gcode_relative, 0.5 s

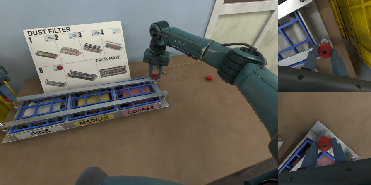R 603 -259 73, 0 0 -100, -59 -81 0, 31. L 617 351 93, -1 0 -100, 62 79 -1, 30. Base. Head -17 43. Camera 108 -25 460, 70 -22 -68, -29 -96 0

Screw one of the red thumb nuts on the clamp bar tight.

T1 G91 G1 X0.0 Y0.0 Z0.0 A0.0 B0.0 C10.7 S0.0
T2 G91 G1 X0.0 Y0.0 Z0.0 A0.0 B0.0 C0.0 S18.0
